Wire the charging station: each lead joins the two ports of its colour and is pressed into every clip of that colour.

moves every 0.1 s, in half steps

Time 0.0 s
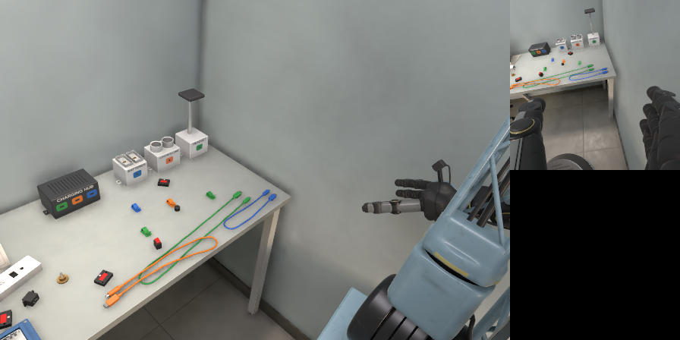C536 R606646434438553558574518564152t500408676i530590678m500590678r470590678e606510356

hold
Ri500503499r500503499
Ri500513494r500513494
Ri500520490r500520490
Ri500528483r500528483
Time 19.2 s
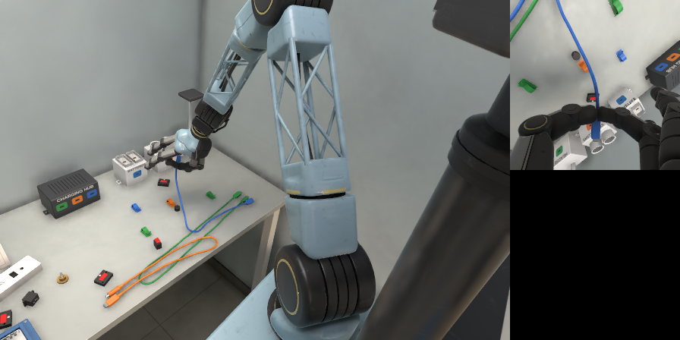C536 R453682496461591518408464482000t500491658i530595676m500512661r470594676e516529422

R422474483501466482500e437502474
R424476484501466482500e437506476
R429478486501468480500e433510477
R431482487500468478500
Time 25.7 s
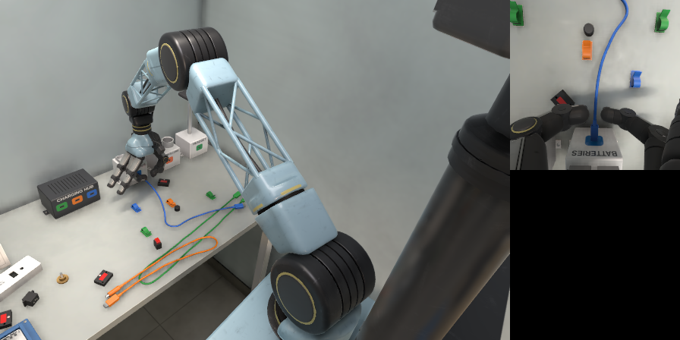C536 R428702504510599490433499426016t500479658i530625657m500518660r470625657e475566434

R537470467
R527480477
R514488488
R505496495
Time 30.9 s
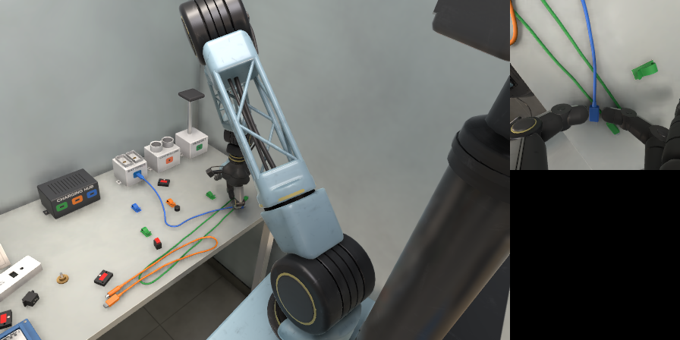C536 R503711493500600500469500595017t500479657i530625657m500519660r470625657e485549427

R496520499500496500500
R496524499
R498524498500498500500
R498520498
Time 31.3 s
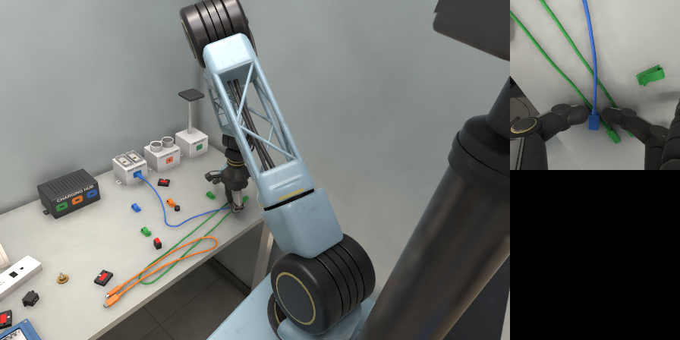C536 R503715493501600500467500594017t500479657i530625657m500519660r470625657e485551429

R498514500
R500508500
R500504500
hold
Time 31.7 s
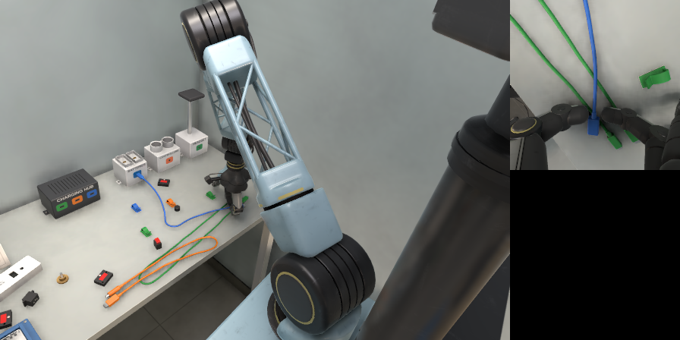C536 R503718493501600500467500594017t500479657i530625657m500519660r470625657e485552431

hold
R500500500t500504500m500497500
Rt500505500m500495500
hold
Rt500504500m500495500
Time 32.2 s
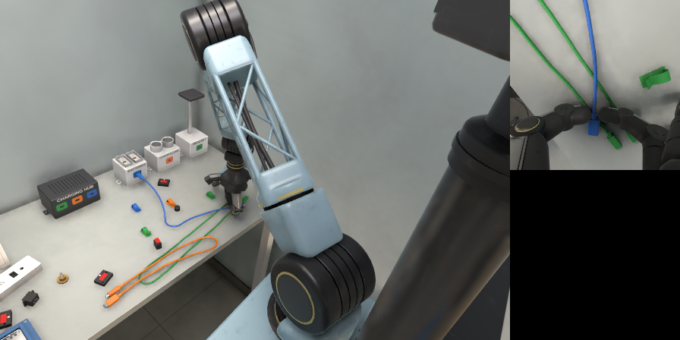C536 R503718493501600500467500594009t500483657i530625657m500515660r470625657e485553431

Rm500495500
Rt500503500m500495500
Rt500503500m500495500
Rt500504500m500495500
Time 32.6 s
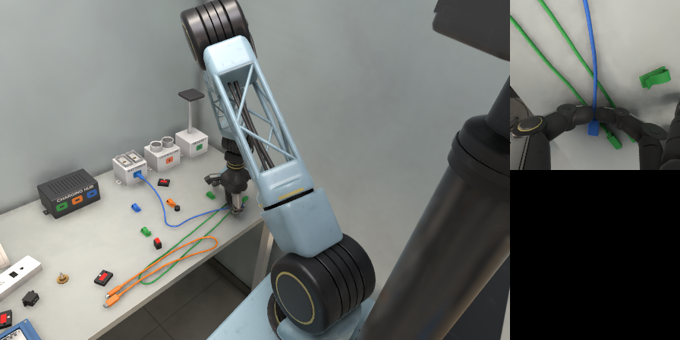C536 R503718493501600500467500594000t500486658i530625657m500509660r470625657e485553431

Rt500504500
Rt500501499i500499501m500496498r500499501
Rt500507495i500496503m500487492r500496503
Rt500513492i500493506m500479486r500493506
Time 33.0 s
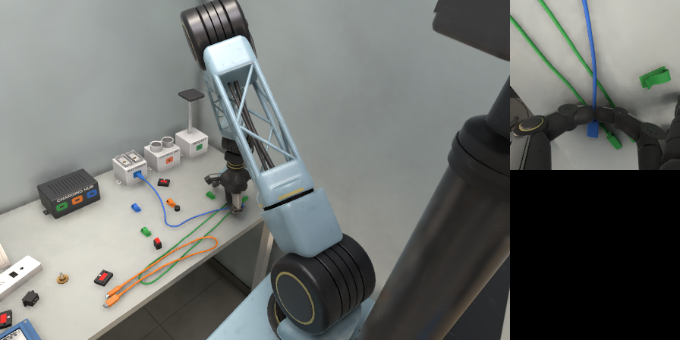C536 R503718493500600500467500594000t500487658i530622659m500508660r470622659e485553431

Rt500515491i500492506m500477484r500492506
R500496500i500492506r500492506
R500488500i500492506r500492506
R500480500i500492505m500476483r500492505
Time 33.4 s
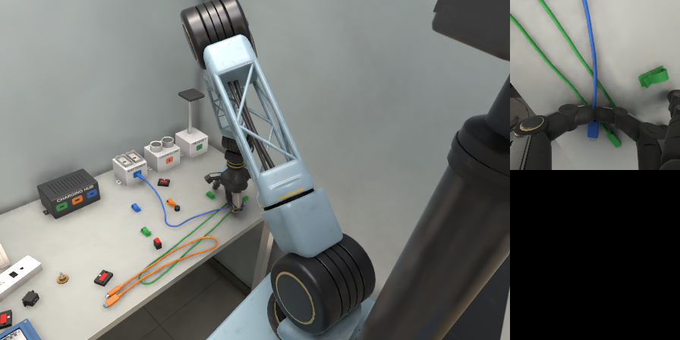C536 R503716493500600500467500594000t500488658i530613666m500508661r470613666e485552430

R500470500i500492505r500492505
R500460500i500492505r500492505
R500460500t500515490i500492505r500492505
R500468500i500492505r500492505
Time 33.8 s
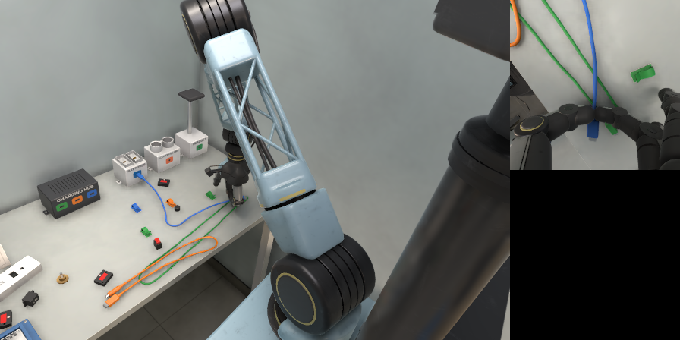C536 R502709493500600501467500594000t500488658i530603672m500508661r470603672e486547426

R500482498i500492504r500492504
hold
hold
Ri500497501r500497501
hold
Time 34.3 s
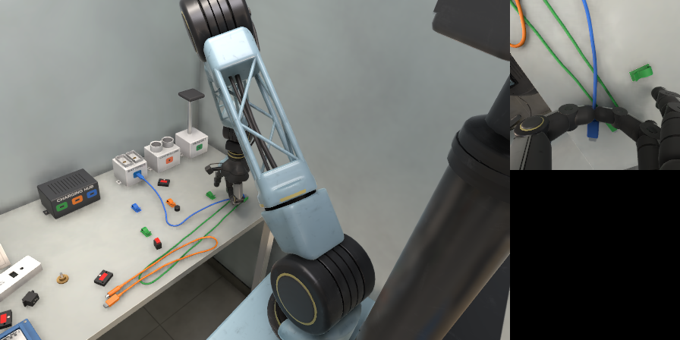C536 R502707493500600500467500594000t500488658i530595676m500508661r470595676e486546425

R496496501500498502500
R490490500504494501500e500490490
R480478499511486502500e506474477
R463464498517478505500e516458465
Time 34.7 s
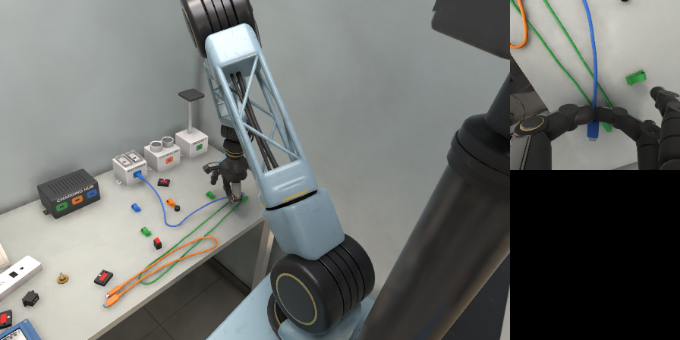C536 R499704493499600505460495592000t500488658i530594676m500508661r470594676e486544422

R453452498519474507500e528448459
R447446499521470505500
R441444500521468505500
R439442498519466503500
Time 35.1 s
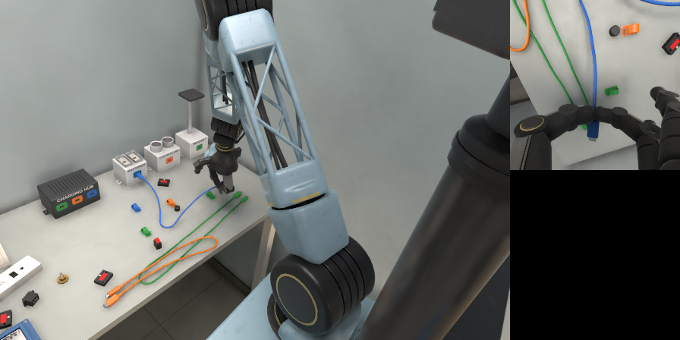C536 R488693493493598519442480579000t500488658i530594676m500508661r470594676e492533413

R439440500519466503500
R435438499518464501500
R435436501516464499500
R433436499514464498500
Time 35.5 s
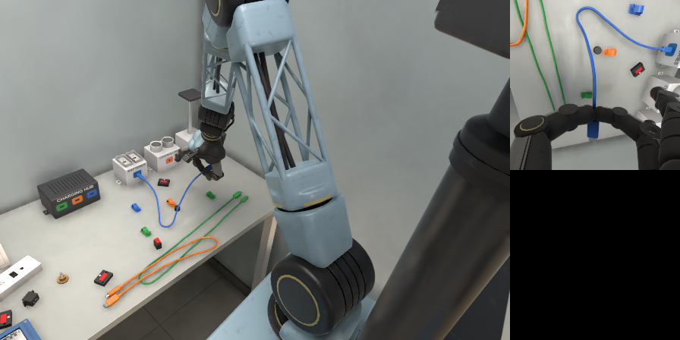C536 R474680493487595528424472559000t500488658i530594676m500508661r470594676e497525404

R433436501513464496500
R431434501513464496500
R431440499513464494500
R432454495511464492500
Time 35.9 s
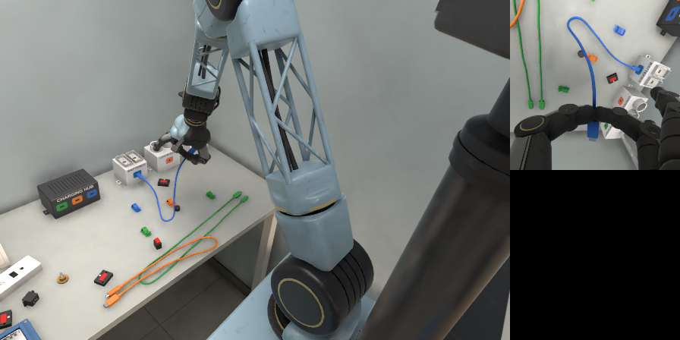C536 R460667493483593533410471534000t500488658i530594676m500508661r470594676e497520395

R431476489509464490500
R434506481509462490500
R435530474506462489500
R437544472504464487500e457524507
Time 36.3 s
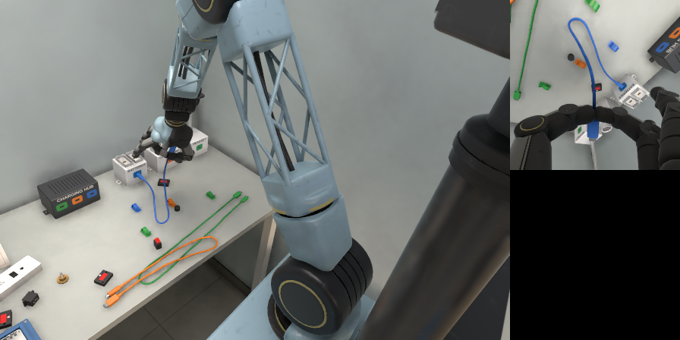C536 R446669489481593533403478507000t500488658i530594676m500508661r470594676e493521393

R434550470504464487500
R438552468502464486500
R440550469501464484500
R438550470499466484500
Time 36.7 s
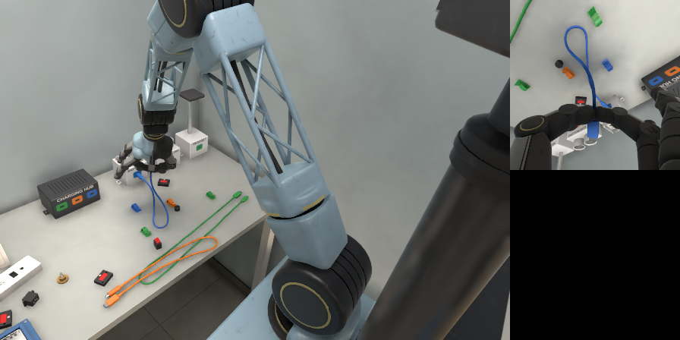C536 R433680483484594529402489482000t500488658i530594676m500508661r470594676e483528395

R438550470497466482500
R442548471495466483500
R443546473495466483500
R443546473495466481500
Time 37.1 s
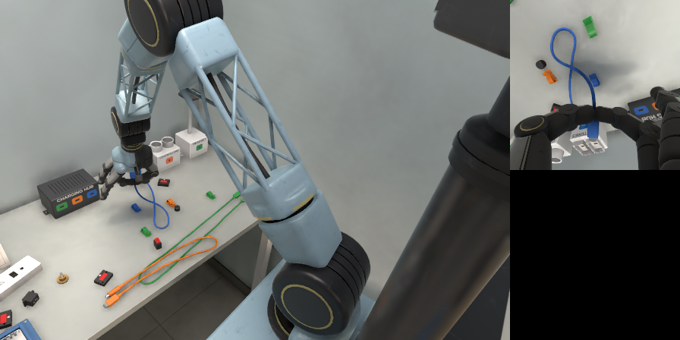C536 R421690477490597523409501459000t500488658i530594676m500508661r470594676e471536396

R443546473493466481500e441550498
R445544473493468481500e445552501
R447542476490470479500e450552506
R452538480488472478500e453556512
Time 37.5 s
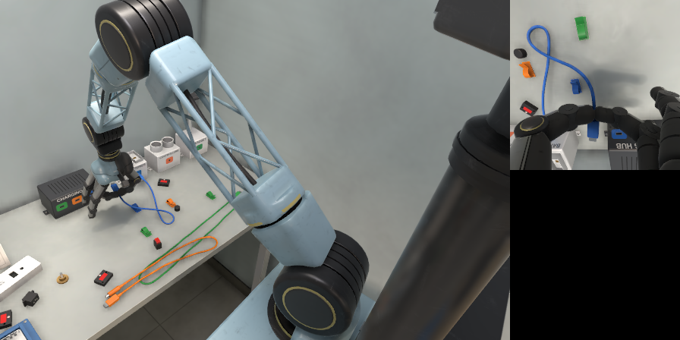C536 R410699471501599516422511439000t500488658i530594676m500508661r470594676e460547396

R455534483484476478500e456558515
R459530487484480478500e461562519
R465528498487484482500e467558522
R467528508492490489500e473554523
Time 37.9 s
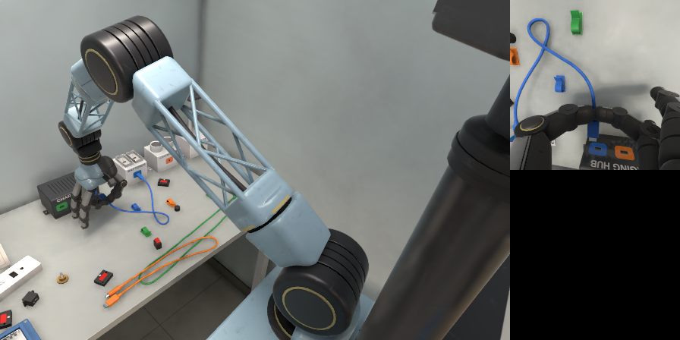C536 R402706469514599507433514427000t500488658i530594676m500508661r470594676e452559400

R474522512495496495500e481542519
R482516513e488528512
R489508510
R497502505500500502500
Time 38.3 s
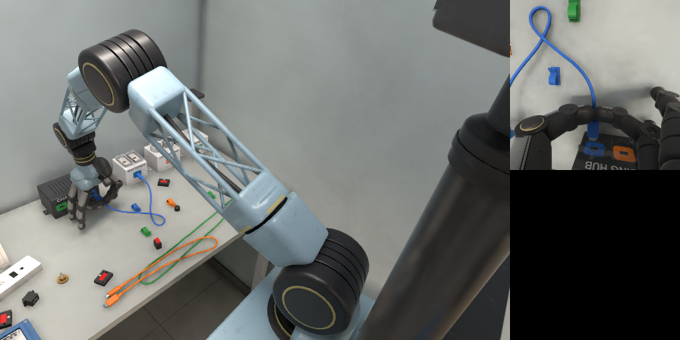C536 R399709472515599505434514426000t500488658i530594676m500508661r470594676e448566403

hold
hold
R500500500
R498500500
R490500504498502498500
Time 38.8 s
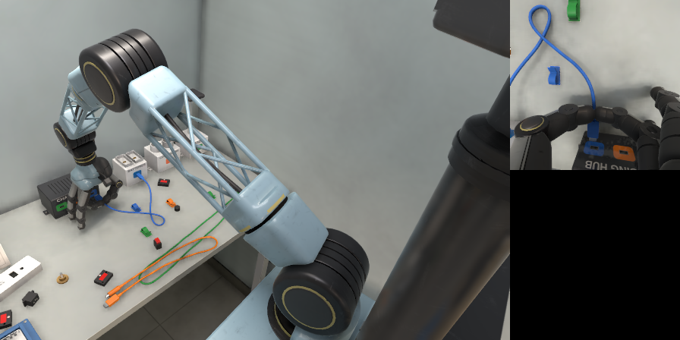C536 R398708472514599506434514426000t500488658i530594676m500508661r470594676e449566403

R483500507495502495500
R482502511
R488502510
R493500507
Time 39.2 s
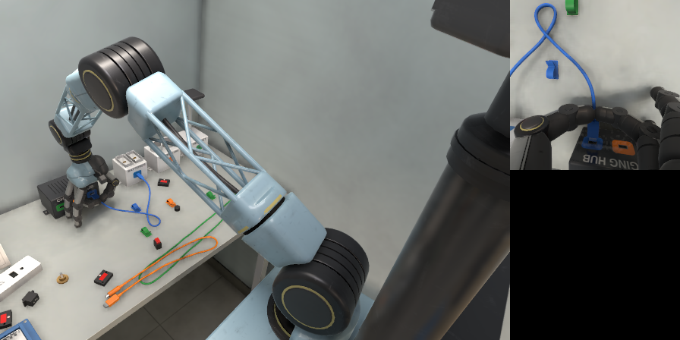C536 R395709473517599503434514426000t500488658i530594676m500508661r470594676e447570405

hold
R496504503
R496502503
R497502505
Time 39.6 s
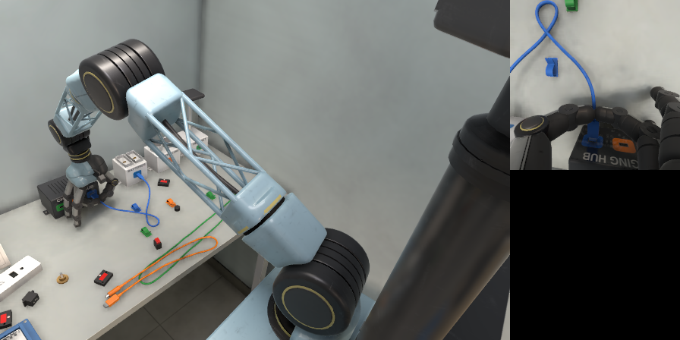C536 R394709474517599503434514427000t500488658i530594676m500508661r470594676e447571406

R497500505
hold
hold
hold
R495498505500496500500
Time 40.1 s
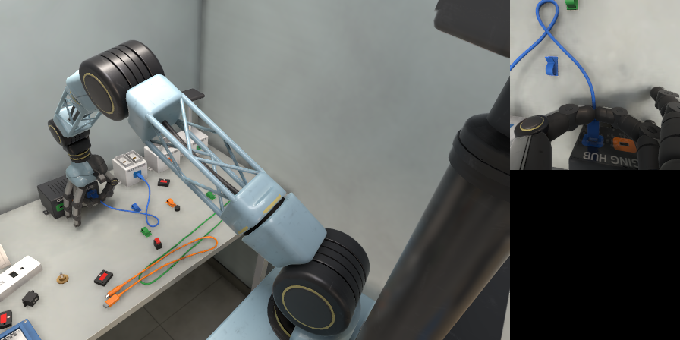C536 R394709474517599503434514426000t500488658i530594676m500508661r470594676e447571406

R491498508500492500500
R489500508500490500500
R487498508500492500500
R485498509502494502500
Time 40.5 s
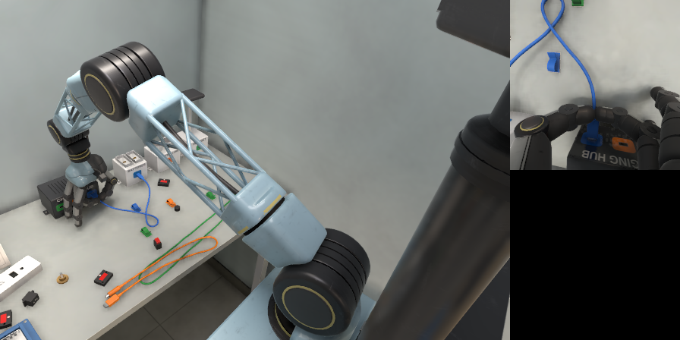C536 R394709475517598504438514423000t500488658i530594676m500508661r470594676e447572407

R484498511
hold
R491496508500500500500
hold
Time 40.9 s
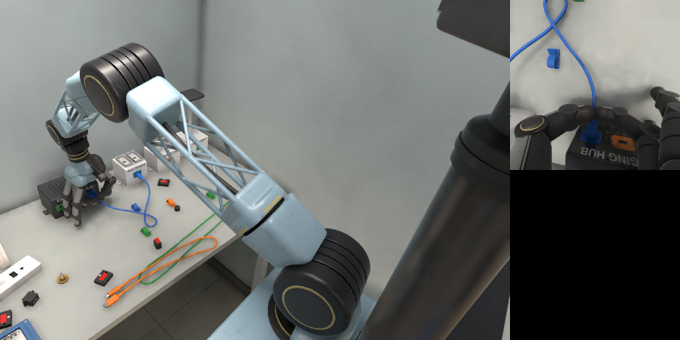C536 R393710476517598505439514422000t500488658i530594676m500508661r470594676e446573407

hold
R496496501
R501496496
R503496495
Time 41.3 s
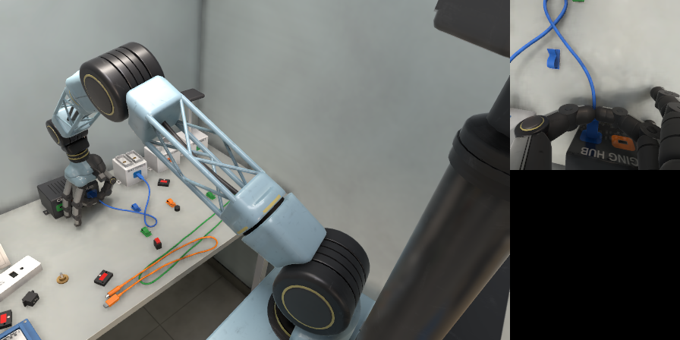C536 R393710476517598505438514423000t500488658i530594676m500508661r470594676e446572406

hold
hold
R500500500
hold
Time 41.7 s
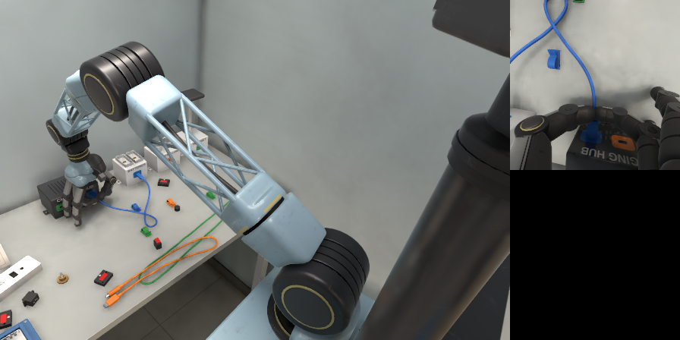C536 R393709476517598505438514422000t500488658i530594676m500508661r470594676e447572406

hold
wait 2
Rt500511492i500506497m500481487r500506497
Rt500502497i500519490m500495494r500519490
Rt500493500i500522487m500507498r500522487
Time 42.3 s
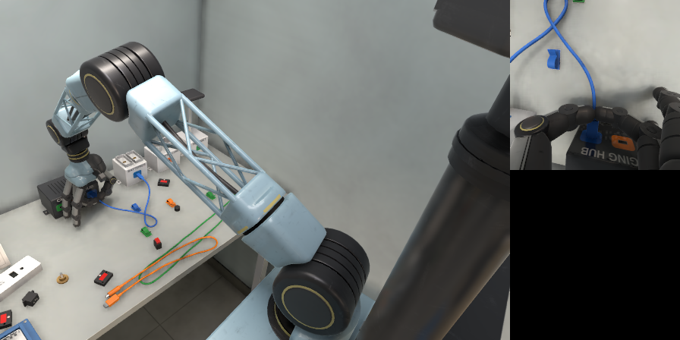C536 R393709476517598505439514422000t500488658i530601673m500508661r470601673e447572406

Rt500492500i500520487m500511499r500520487
Rt500491501i500514489m500512501r500514489
Rt500495500m500506501
Rt500498500i500505496r500505496
